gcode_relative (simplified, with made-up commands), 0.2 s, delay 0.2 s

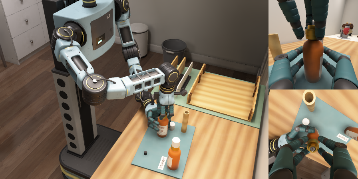R 500 -142 138, -1 0 -100, 55 -83 -1, 23, tips 18 -20 131, 19 19 131, -19 20 131, -19 -20 131. L 498 -144 73, 74 -67 0, -67 -74 0, 41, tips 19 28 130, 19 -29 131, -19 -29 130, -19 28 131. Base. Camera 770 -1023 953, -35 72 -60, 90 43 0

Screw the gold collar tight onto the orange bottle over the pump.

T1 G91 G1 X-0.3 Y0.0 Z-0.3 A0.3 B0.0 C23.5 S23.6
T2 G91 G1 X0.0 Y0.0 Z0.0 A0.0 B0.0 C0.0 S26.3
